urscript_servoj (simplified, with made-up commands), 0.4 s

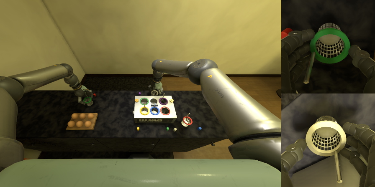R joints 88 4 -128 48 -59 22 -102, 665 -128 949, 0 -1 -100, -47 -88 1, 65, tips 0 -44 145, 23 31 147, 0 38 147, -23 26 147. L joints 85 47 -113 60 -65 10 92, 595 463 948, 0 -1 -100, -97 24 0, 62, tips 0 43 145, 23 -29 147, 0 -36 147, -23 -28 147. Torso joints 888. Base. Head 0 52. Camera 133 2 1612, 62 0 -79, 0 -100 0
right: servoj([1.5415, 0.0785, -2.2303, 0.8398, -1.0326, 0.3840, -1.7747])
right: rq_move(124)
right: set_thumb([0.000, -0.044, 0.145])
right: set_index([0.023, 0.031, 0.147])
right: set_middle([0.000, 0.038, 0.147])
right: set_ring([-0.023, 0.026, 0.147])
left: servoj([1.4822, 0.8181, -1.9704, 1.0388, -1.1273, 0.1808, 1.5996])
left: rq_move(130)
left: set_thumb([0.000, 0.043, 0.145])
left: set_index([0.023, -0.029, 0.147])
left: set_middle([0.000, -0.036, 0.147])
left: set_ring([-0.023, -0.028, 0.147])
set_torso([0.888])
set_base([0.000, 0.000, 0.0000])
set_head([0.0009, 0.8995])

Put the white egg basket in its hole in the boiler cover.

right: servoj([1.5526, 0.0839, -2.2209, 0.8516, -1.0456, 0.3816, -1.7585])
right: rq_move(160)
right: set_thumb([0.000, -0.033, 0.144])
right: set_index([0.023, 0.025, 0.146])
right: set_middle([0.000, 0.033, 0.147])
right: set_ring([-0.023, 0.022, 0.146])
left: rq_move(163)
left: set_thumb([0.000, 0.033, 0.144])
left: set_index([0.023, -0.024, 0.146])
left: set_middle([0.000, -0.033, 0.146])
left: set_ring([-0.023, -0.022, 0.146])
set_base([0.000, 0.000, -0.0002])
set_head([-0.0007, 0.8995])
